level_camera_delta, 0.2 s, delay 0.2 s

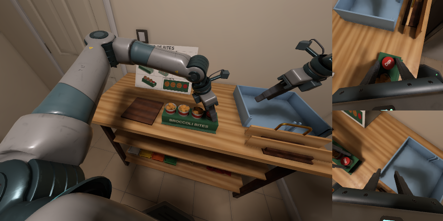R 437 302 406, -11 90 41, 97 0 26, 50. L 217 388 390, 45 89 8, 17 0 -99, 59. Camera 459, 0 68 73, 100 0 0

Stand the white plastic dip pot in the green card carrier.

R500500500500500500500 L500475500
